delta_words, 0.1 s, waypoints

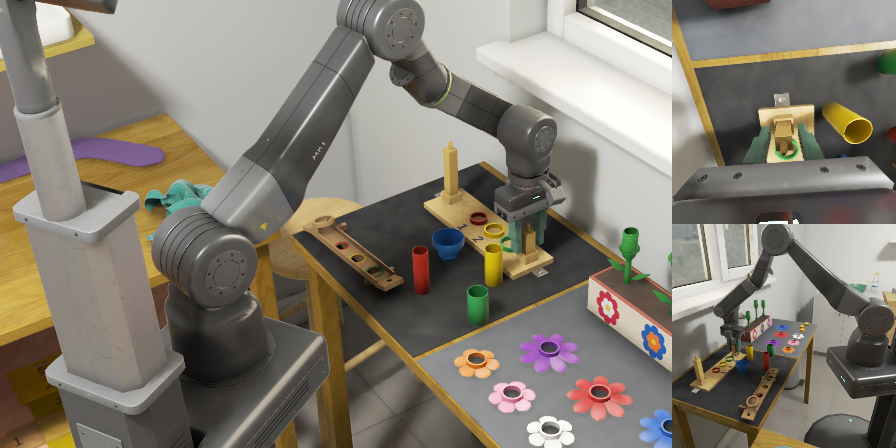R 242 1174 1634, 0 100 0, -87 0 -49, 38. Base. Camera 1966, -5 56 83, 100 9 0

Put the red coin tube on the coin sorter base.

R left 3 up 54 near 1 tipaway 0 B500500500
